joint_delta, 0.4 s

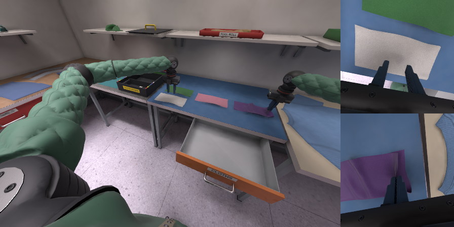R joints 93 42 -99 75 96 -82 34, 949 -327 800, 0 5 -100, -2 -100 -5, 2. L joints 90 52 -91 95 90 -89 42, 836 338 833, 0 0 -100, 0 -100 0, 38. Torso joints 504. Base. Camera 142 35 1271, 69 31 -66, 41 -91 0

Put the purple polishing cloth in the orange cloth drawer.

R517483500501492471519502 B500500500
